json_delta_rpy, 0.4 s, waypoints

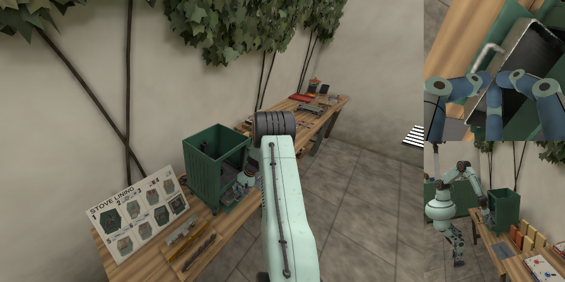R 344 -376 161, 18 17 -97, 98 3 19, 7, tips 0 -12 145, 10 6 145, -10 6 145. Base. Head -45 34. Camera 34 148 897, 59 -59 -56, -71 -71 0

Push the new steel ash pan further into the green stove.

{"arm": {"position": {"x": -30.7, "y": 2.1, "z": 1.9}, "rotation": {"roll": 6.2, "pitch": -14.9, "yaw": 0.4}, "grip": 0.10, "thumb": {"thumb_x": 0.0, "thumb_y": -2.0, "thumb_z": 1.8}, "index": {"index_x": 2.6, "index_y": 1.8, "index_z": 0.9}, "middle": {"middle_x": -2.8, "middle_y": 1.8, "middle_z": 0.9}}, "base": {"forward": -0.1, "left": -0.1, "turn_left": 0.0}, "head": {"pan": 0.1, "tilt": 0.0}}
